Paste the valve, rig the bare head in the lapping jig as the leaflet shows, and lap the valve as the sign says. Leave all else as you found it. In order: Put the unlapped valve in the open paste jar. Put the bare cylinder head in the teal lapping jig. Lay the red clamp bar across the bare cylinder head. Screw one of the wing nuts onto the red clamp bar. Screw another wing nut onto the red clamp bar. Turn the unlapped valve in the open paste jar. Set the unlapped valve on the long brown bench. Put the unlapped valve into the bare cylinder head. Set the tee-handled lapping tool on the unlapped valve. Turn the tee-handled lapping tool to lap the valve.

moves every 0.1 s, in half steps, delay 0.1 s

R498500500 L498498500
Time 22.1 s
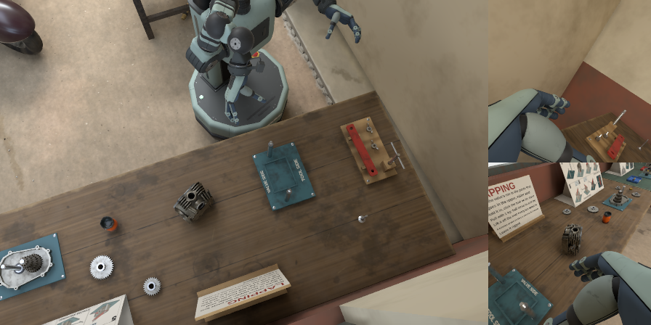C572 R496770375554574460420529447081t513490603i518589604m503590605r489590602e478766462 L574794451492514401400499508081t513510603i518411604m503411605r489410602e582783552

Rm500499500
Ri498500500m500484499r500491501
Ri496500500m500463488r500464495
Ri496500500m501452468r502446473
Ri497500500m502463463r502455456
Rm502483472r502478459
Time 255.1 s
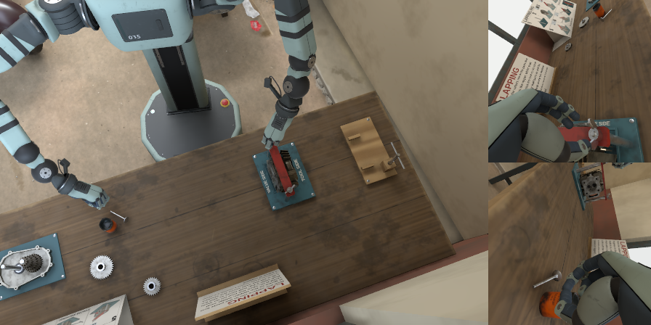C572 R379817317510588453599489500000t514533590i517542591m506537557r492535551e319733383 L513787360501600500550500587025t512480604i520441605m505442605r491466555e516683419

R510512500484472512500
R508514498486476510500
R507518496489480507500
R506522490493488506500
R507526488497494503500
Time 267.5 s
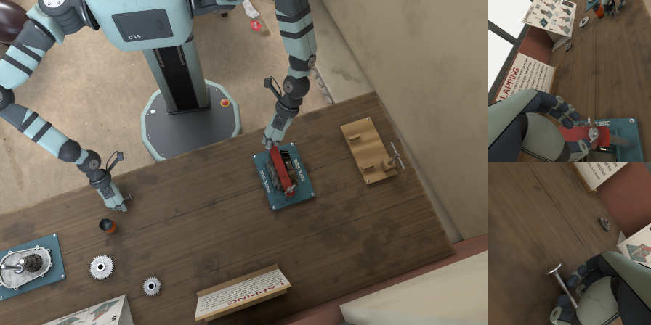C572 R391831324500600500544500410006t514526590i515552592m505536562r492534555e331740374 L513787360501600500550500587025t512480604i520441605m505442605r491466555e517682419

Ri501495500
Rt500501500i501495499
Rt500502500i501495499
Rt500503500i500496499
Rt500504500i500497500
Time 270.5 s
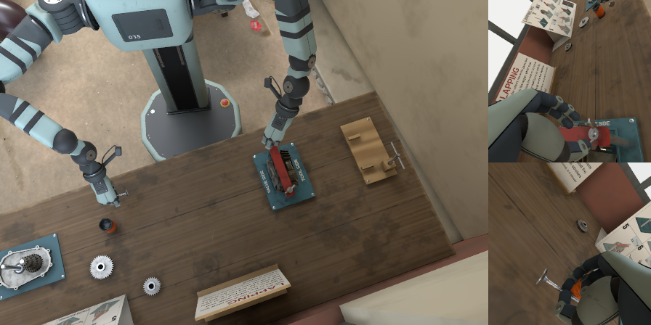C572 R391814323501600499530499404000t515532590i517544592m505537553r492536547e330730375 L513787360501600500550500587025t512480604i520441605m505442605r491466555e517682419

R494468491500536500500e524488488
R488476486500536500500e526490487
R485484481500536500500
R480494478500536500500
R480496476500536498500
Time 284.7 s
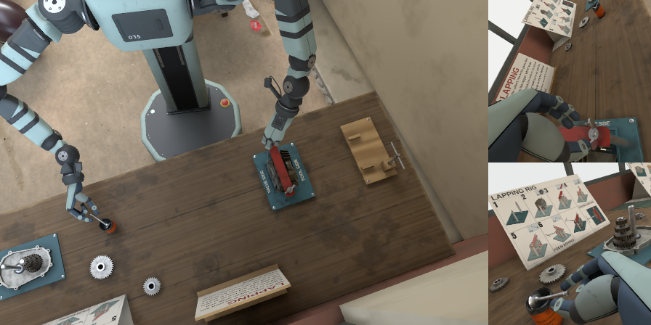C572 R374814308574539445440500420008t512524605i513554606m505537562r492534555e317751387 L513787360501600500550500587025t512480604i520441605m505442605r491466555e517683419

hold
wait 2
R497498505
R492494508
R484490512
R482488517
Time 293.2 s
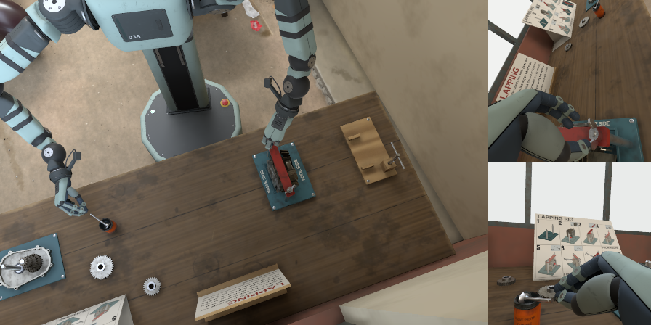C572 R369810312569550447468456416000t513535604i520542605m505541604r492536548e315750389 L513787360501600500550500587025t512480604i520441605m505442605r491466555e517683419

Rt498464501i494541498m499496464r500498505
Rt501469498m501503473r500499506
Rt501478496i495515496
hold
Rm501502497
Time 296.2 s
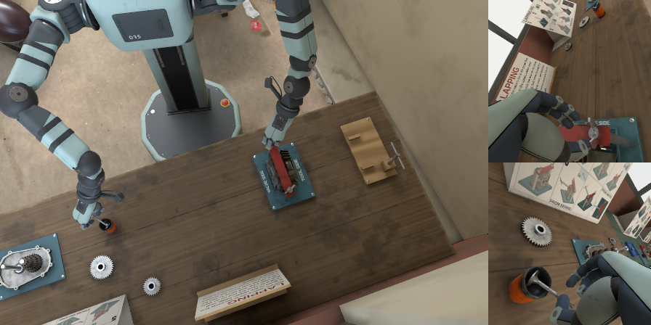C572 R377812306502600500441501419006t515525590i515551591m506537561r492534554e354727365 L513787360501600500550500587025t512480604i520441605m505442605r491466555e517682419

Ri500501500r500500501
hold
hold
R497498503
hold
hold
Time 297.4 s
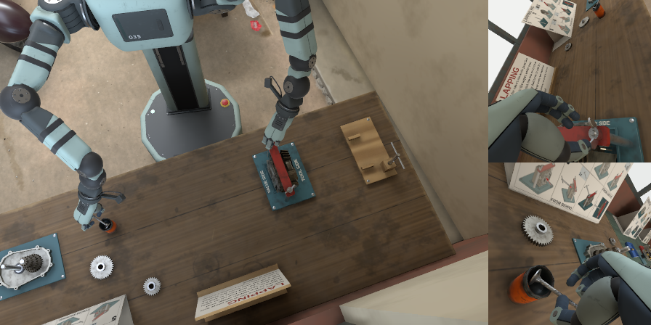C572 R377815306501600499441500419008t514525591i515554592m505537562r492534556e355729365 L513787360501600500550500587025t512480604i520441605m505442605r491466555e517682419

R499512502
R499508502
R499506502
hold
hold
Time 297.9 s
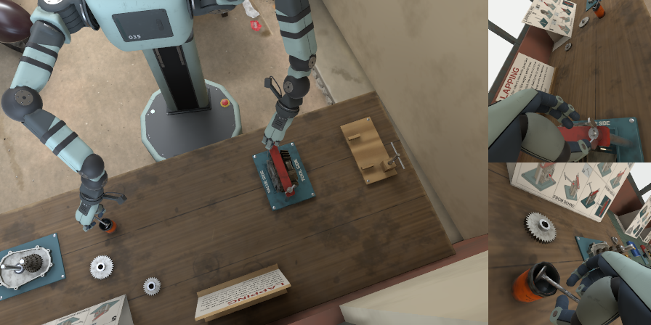C572 R377818306501600499441500419008t514525591i515554592m505537562r492534556e355730365 L513787360501600500550500587025t512480604i520441605m505442605r491466555e517682419

Rt500502500i500498500
Rt500505500i500495500
hold
Ri500495500
Rt500502500i501495500
Rt500502500i501495500
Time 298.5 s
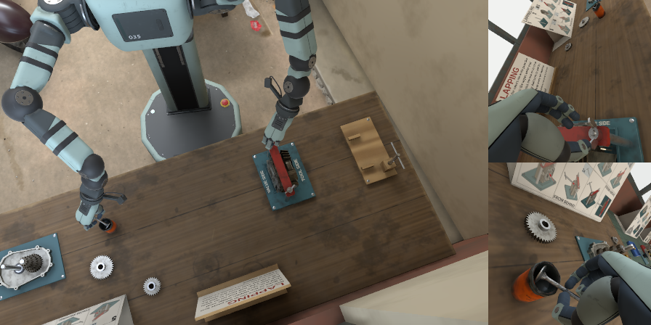C572 R377818306501600499441500419001t514529591i515548592m506537562r492534556e355730365 L513787360501600500550500587025t512480604i520441605m505442605r491466555e517682419

Rt500503500i501495500
Rt500499499i500499499
Rt500502498i500498498m500500499r500500499
Rt501504497i501496497m500500497r500500497
hold
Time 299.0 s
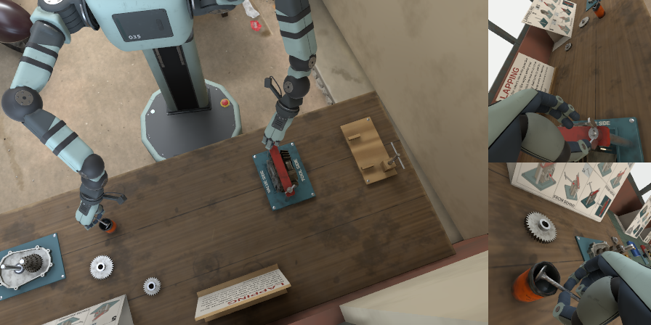C572 R377818306501600499441500419000t514530590i516545591m506537562r492534555e355730365 L513787360501600500550500587025t512480604i520441605m505442605r491466555e517682419

Rt501504498i501496498m500500497
Ri500496498m500500497r500500498
Rr500500498
Rm500500497r500500498
R499496502504500507500
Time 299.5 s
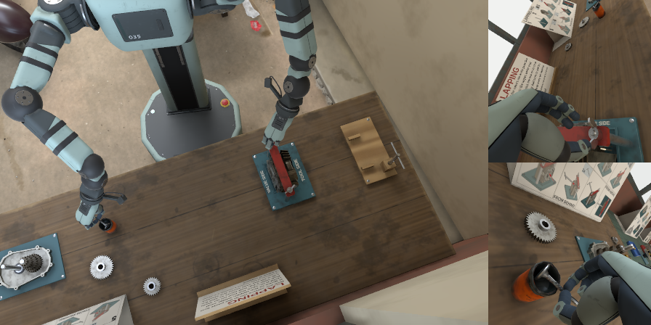C572 R377818306501600499441500419000t515531590i516544591m506537557r492534551e355730365 L513787360501600500550500587025t512480604i520441605m505442605r491466555e517682419

R500492500510500514500m500500497r500500498
hold
R500496502503500505500
Rm500501498r500501498
hold
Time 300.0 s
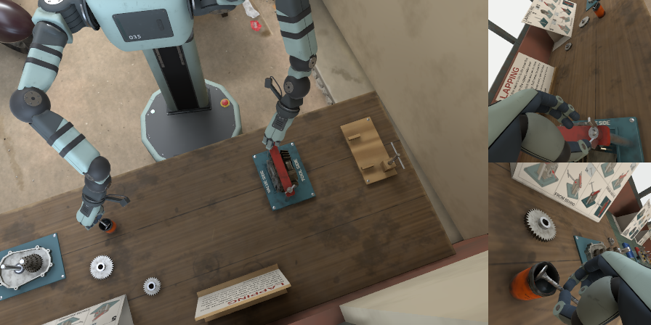C572 R377817306494600504441499419000t515531590i516544591m506537554r492534549e360730364 L514787360501600500550500587025t512480604i520441605m505442605r491466555e517682419

hold
hold
R500498502494490508500r500501499
R500498502486482518500
R501498504481478521500e506508499
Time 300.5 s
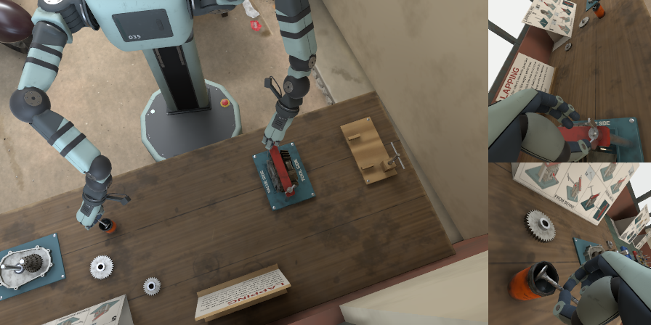C572 R377817306488599499447492416000t515531590i516544591m506538553r492536547e361730364 L513787360501600500550500587025t512480604i520441605m505442605r491466555e517682419

R499500504480478517500
R497500503479478515500
R497500503477478514500
R499500502477478514500
R499500502477478514500
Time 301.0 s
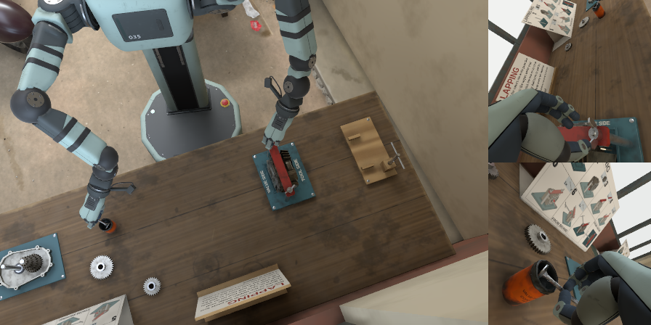C572 R377816305477595478465471411000t515531590i516544591m506538553r492536547e361731364 L513787360501600500550500587025t512480604i520441605m505442605r491466555e517682419

R499500502477476514500
R499500502476476512500
R499500502476478512500
R497500503476478512500
R497500503476476512500
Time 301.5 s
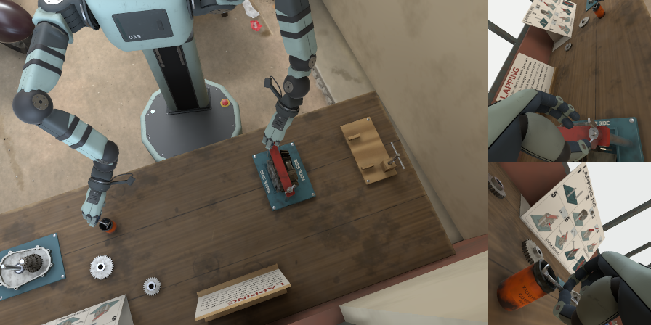C572 R376816304472584454487449415000t515531590i516544591m506538553r492536547e361732364 L513787360501600500550500587025t512480604i520441605m505442605r491466555e517682419

R498500500476476512500
R498500500476478510500
R499500502476480510500
R499500504476482510500
R499500504476484510500
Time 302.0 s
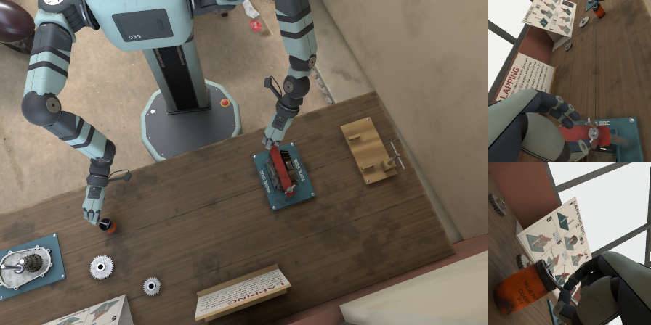C572 R376816304476569432509432427000t515531590i516544591m506538553r492536547e366734363 L513787360501600500550500587025t512480604i520441605m505442605r491466555e517682419

R499500504476486510500
R499500504476488510500
R500500502485492506500
hold
R499498502
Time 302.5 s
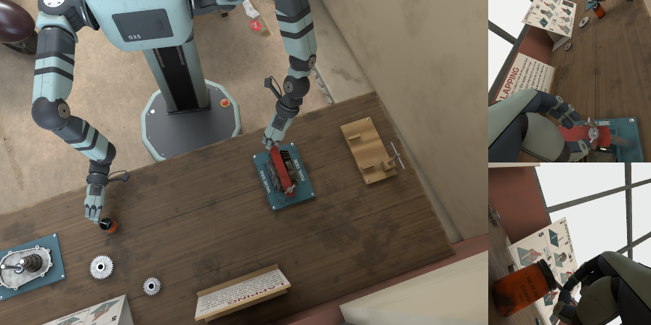C572 R377816303479555419521422441000t515531590i516544591m506538553r492536547e368742364 L513787360501600500550500587025t512480604i520441605m505442605r491466555e517682419

hold
R499498502t500503499
Rt500501500i500499500
Rt500499500i500501500
hold
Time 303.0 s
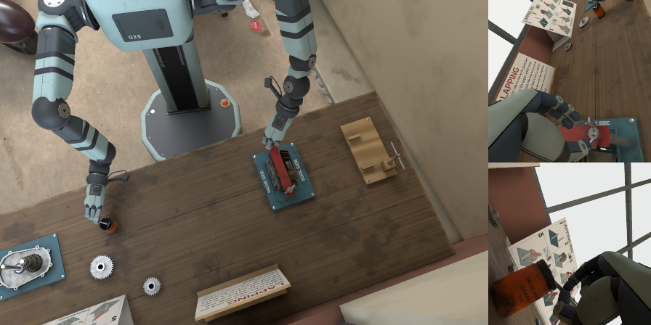C572 R377816303479555419521422441000t515531590i516544592m506538553r492536547e368742364 L513787360501600500550500587025t512480604i520441605m505442605r491466555e517682419

Rt500499500i500501500
Rt500498500i500503500m500500501r500499501
Rt500494500i499508500m500499505r500499504
Rt500493500i499509500m500498506r500498505
Rt500496500m500499506r500498505
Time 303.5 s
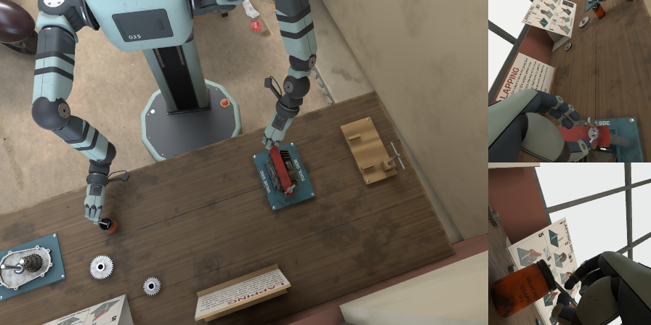C572 R377816303479555419521422441003t515527590i515549591m506537555r492535549e368742364 L513787360501600500550500587025t512480604i520441605m505442605r491466555e517682419

Rm500500505r500499505
hold
R498500500510506489500
R496500501519514479500m500500501
R496496499527516477500
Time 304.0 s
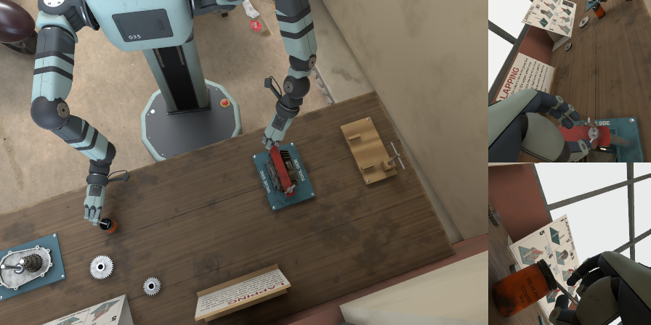C572 R377816303479559422516424437008t515524590i515554591m506537561r492533555e368741364 L513787360501600500550500587025t512480604i520441605m505442605r491466555e517682419

R496496499530516480500
R498496500531516482500
R498498500531516482500
R496498499531516482500
R498498499531514484500
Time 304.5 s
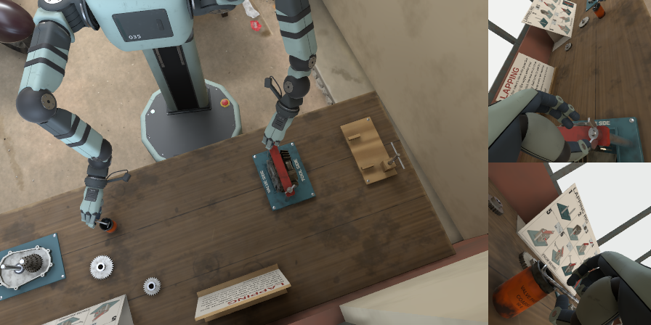C572 R376816303482581444493442419008t515524590i515554591m506536562r492533555e365730364 L513787360501600500550500587025t512480604i520441605m505442605r491466555e517682419

R498498500533514484500
R498496499533514484500
R498496499533514484500
R496498499533514484500
R496498499533514484500
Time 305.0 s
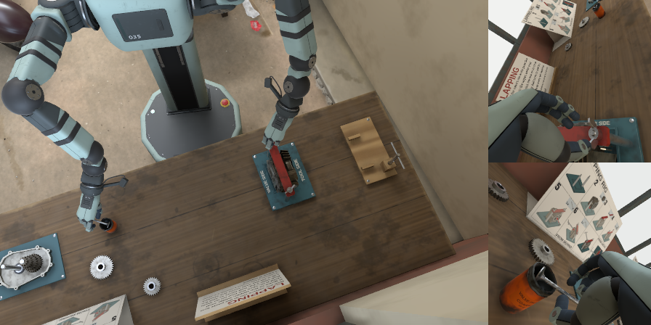C572 R376817304490596475474473407008t515524590i515554591m506536562r492533555e360721366 L513787360501600500550500587025t512480604i520441605m505442605r491466555e517682419

R498498499531514484500
R498498499532512486500
R496500499534512486500
R496500499534512486500
R496500501534514486500
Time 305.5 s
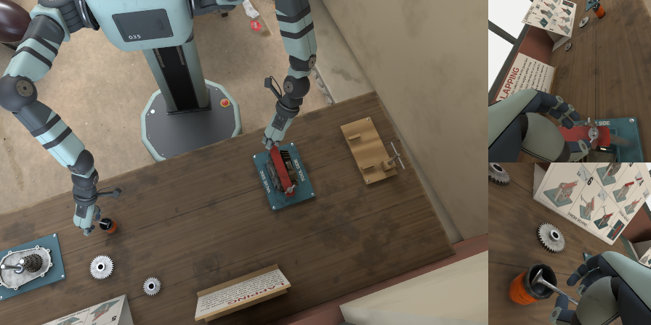C572 R376817304502600504462505408008t515524590i515554591m506536562r492533555e357720366 L513787360501600500550500587025t512480604i520441605m505442605r491466555e517682419

R498500500534514486500
R498500500534512486500
R498500500534512486500
R499500502532512488500
R499500504521508493500
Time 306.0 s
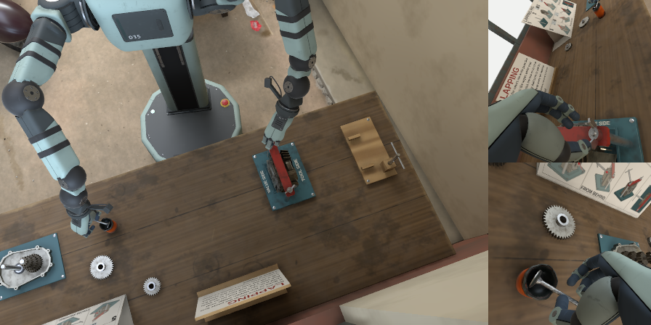C572 R376817304516594530455534417008t515524590i515554591m506536562r492533555e360723365 L513787360501600500550500587025t512480604i520441605m505442605r491466555e517682419

hold
hold
hold
R499500504498488499500
R501502506498478499500t500501500i500498500
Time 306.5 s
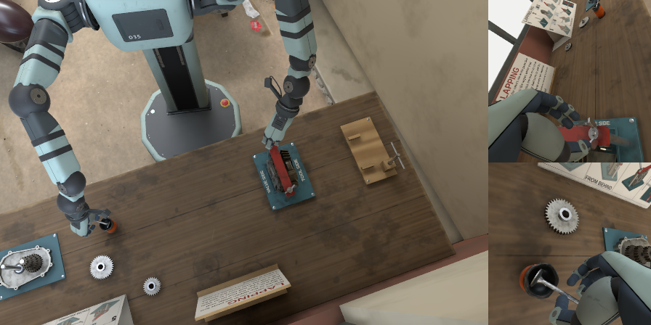C572 R377817305517592535456539419008t515524590i515554591m506536562r492533555e362726364 L513787360501600500550500587025t512480604i520441605m505442605r491466555e517682419

R499500506500482498500t499505500i500495500
hold
Ri501495500
Ri500495500
Ri500495500
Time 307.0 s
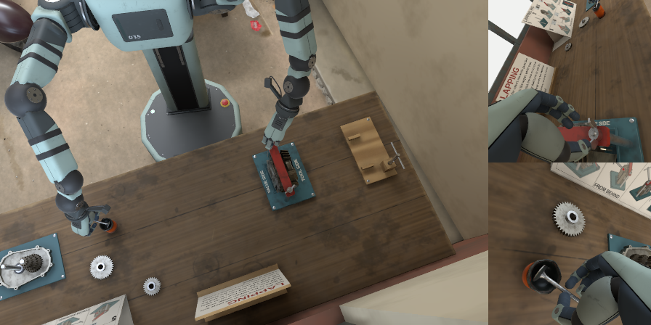C572 R376817305515592537463540416001t514529590i515548592m506536562r492533555e361725365 L513787360501600500550500587025t512480604i520441605m505442605r491466555e517682419

Rt500502500i500495500
Rt501503501i501495500
Rt500501501i500499500
Rt501502499i501498498
Rt501504497i501495497m500500498r500500498
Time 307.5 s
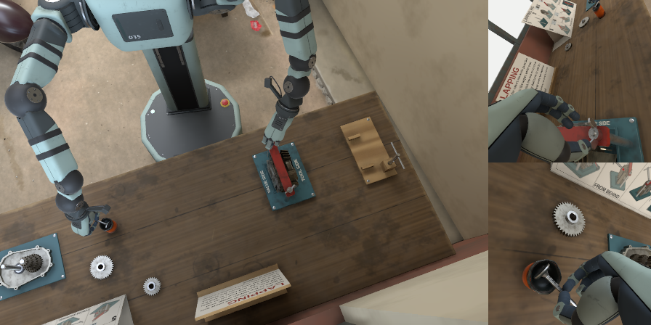C572 R377817305515592537463540416000t514531591i516544592m506536562r492533555e361725365 L513787360501600500550500587025t512480604i520441605m505442605r491466555e517682419

Rm500500497
Rt500505498r500500497
Rm500500497
R499500502m500500497r500500498
Rr500500498
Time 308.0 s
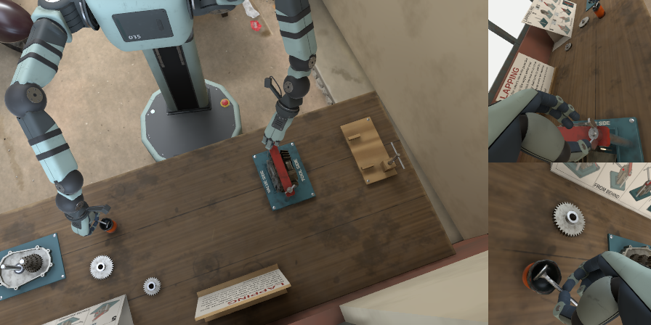C572 R377817305515592537463540416000t515531591i516543592m506537558r492534552e361725365 L513787360501600500550500587025t512480604i520441605m505442605r491466555e517682419

R499500502500500502500
R500496502502500510500m500500497r500500498
R502492501504500516500
R502492501503500514500i501495497r500501498
hold
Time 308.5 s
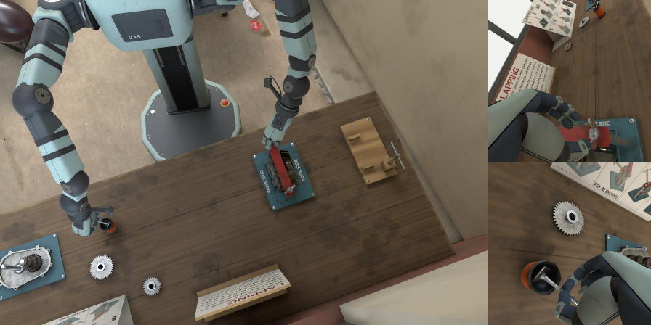C572 R377817305509592538460538417000t514531591i516544592m506537554r492534549e365725364 L513787360501600500550500587025t512480604i520441605m505442605r491466555e517682419

Rm500501499
R495500503
Rr500501499
hold
hold
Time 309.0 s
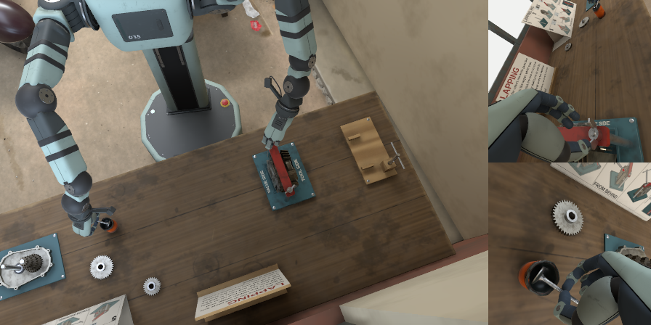C572 R377817305507592539460538417000t514531591i517543592m506538553r492535548e367726364 L513787360501600500550500587025t512480604i520441605m505442605r491466555e517682419

hold
hold
R497498505489494507500
R499498506477488514500
R499496506470486513500
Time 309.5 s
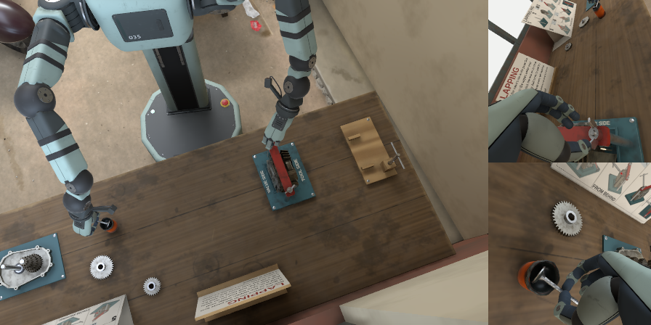C572 R376817305501595532461530413000t514531591i517543592m506538553r492535547e366723365 L513787360501600500550500587025t512480604i520441605m505442605r491466555e517682419

R499498506470486512500
R499498506469484510500
R499498504469484510500
R499498504469486510500
R499500504469486510500
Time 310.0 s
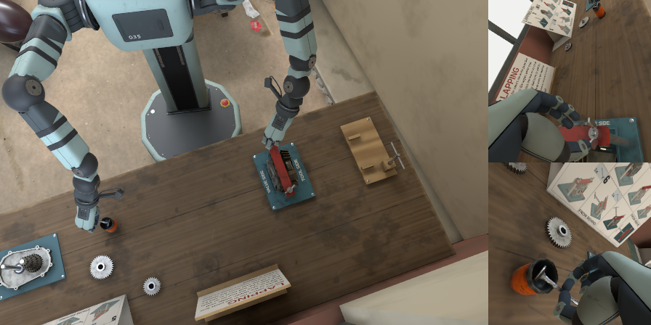C572 R376816305490599507471504404000t514531591i517543592m506538553r492535547e363718366 L513787360501600500550500587025t512480604i520441605m505442605r491466555e517682419

R499500504471484509500t502504497i500495496r500501499
R499500504471484509500e496508499
R499500504469484510500
R499500504469486508500
R499500504469486508500
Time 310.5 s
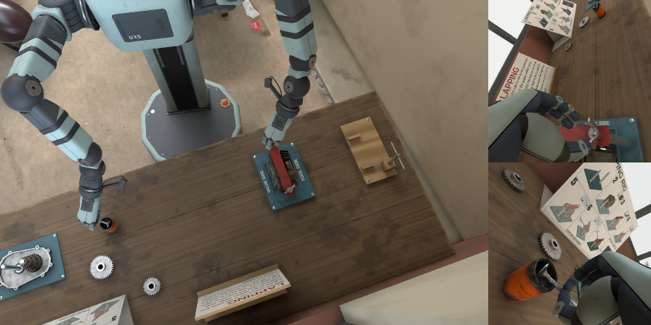C572 R376817305483596479485476404000t516530590i516543591m506538553r492536547e362718366 L513787360501600500550500587025t512480604i520441605m505442605r491466555e517683419

R499500504471484509500
R499500504471484509500
R499500504469484510500
R499502504469486510500
R499502504469486510500
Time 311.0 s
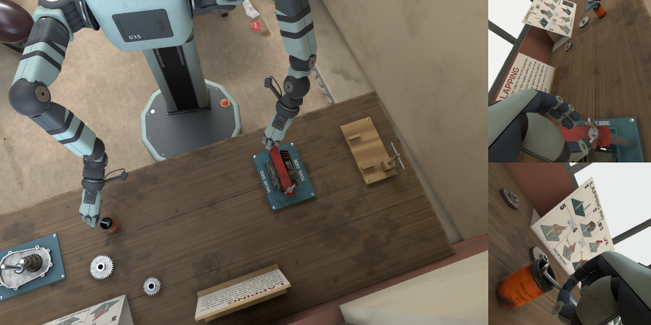C572 R376816304480585452501451413000t516530590i516543591m506538553r492536546e364722365 L513787360501600500550500587025t512480604i520441605m505442605r491466555e516682419

R497500503469484510500
R499500502469484510500
R499502504471484509500
R499502504471484509500
R499500502469484510500
